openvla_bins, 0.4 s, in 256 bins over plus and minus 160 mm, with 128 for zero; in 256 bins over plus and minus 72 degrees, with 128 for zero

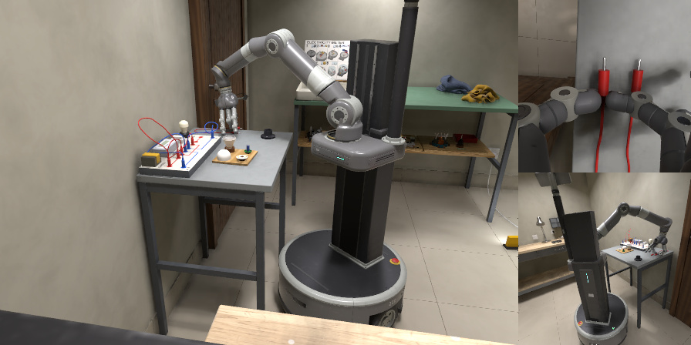R -127 -226 1996, 20 94 27, -15 30 -94, 4, tips 0 -16 158, 30 101 173, 0 11 160, -30 101 173. Base. Camera 1396, -1 -92 -39

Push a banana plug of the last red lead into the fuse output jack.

135 105 101 136 157 135 0 128 129 127 128 126 129 128 126 126 128 126 129 128 128 128
